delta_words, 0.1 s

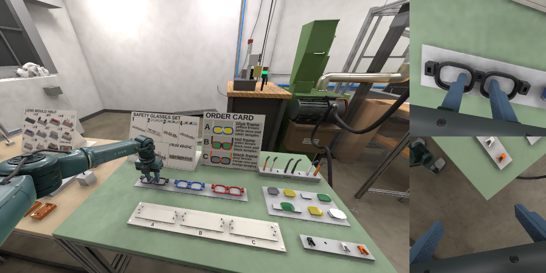R 512 354 79, -1 100 2, 60 -1 80, 110. L -252 515 475, 0 100 0, 99 0 -16, 36. Base. Head 4 30. Camera 544, 0 50 87, 100 0 0

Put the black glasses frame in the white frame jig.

L right 0 close 21
